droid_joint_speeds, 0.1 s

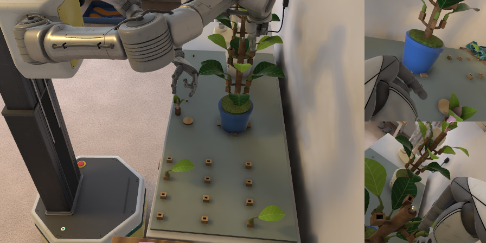R joints 98 54 -80 90 118 -55 -26, 704 -90 371, 7 -2 -100, 22 97 0, 3, tips 16 36 134, 18 61 136, 7 48 68, -12 46 60. L joints 21 52 -59 123 36 -23 75, 477 49 74, -23 -78 -58, -96 28 0, 32, tips 13 -17 134, 17 -85 136, 6 -47 80, -11 -43 71. Torso joints 761. Base. Camera 509 -1104 998, -2 73 -68, 100 2 -1

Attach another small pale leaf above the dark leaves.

[0.00, 0.00, 0.00, 0.00, 0.00, 0.00, 0.00, 0.96, -0.001, -0.009, 0.000, 0.001, 0.014, 0.000, 0.000, 0.000, 0.000, 0.000, 0.000, 0.000, 0.00, 0.00, 0.00, 0.00, 0.00, 0.00, 0.00, 0.69, 0.000, 0.000, 0.000, 0.000, 0.000, 0.000, 0.000, 0.000, 0.000, 0.000, 0.000, 0.000, 0.000, 0.000, 0.000, 0.00]
